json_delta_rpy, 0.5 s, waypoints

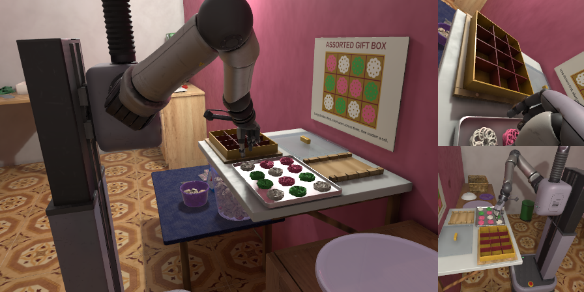R 367 -19 58, 0 1 -100, 64 77 0, 29, tips 13 10 104, 13 68 106, 5 36 62, -8 34 55. Base. Camera 102 -879 382, 20 93 -32, 97 -22 -4

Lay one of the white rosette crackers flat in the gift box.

{"arm": {"position": {"x": -1.4, "y": -11.0, "z": -5.0}, "rotation": {"roll": -0.6, "pitch": -0.1, "yaw": -2.1}, "thumb": {"thumb_x": 0.1, "thumb_y": -0.5, "thumb_z": 0.1}, "index": {"index_x": 0.0, "index_y": 0.2, "index_z": 0.0}, "middle": {"middle_x": 0.0, "middle_y": 0.0, "middle_z": 0.1}, "ring": {"ring_x": 0.0, "ring_y": 0.0, "ring_z": -0.2}}}
